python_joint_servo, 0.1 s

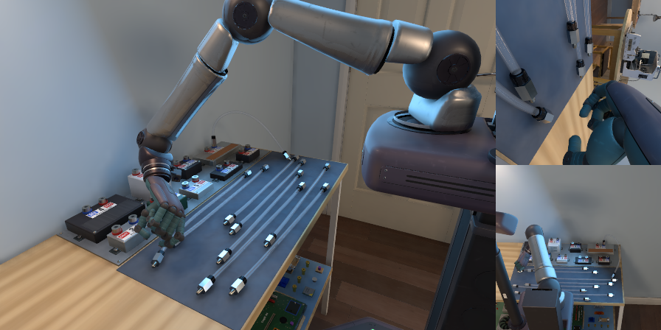R joints -20 75 -4 63 51 79 151, 511 321 59, 7 74 -67, -99 -1 -12, 16, tips 17 25 107, 17 69 108, 6 43 74, -10 40 66, -22 39 59. Torso joints 755. Base. Camera 85 650 451, 46 -79 -40, -87 -49 -3
arm.servo_j([-0.353, 1.301, -0.066, 1.099, 0.894, 1.371, 2.628])
arm.gripper.move(0.016)
arm.move_thumb(0.017, 0.025, 0.107)
arm.move_index(0.017, 0.069, 0.108)
arm.move_middle(0.006, 0.043, 0.074)
arm.move_ring(-0.010, 0.040, 0.066)
arm.move_little(-0.022, 0.039, 0.059)
torso.move(0.755)
base.move(0.000, 0.000, 0.000)

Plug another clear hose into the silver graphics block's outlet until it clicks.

arm.servo_j([-0.354, 1.301, -0.067, 1.098, 0.889, 1.375, 2.626])
arm.move_ring(-0.010, 0.041, 0.067)
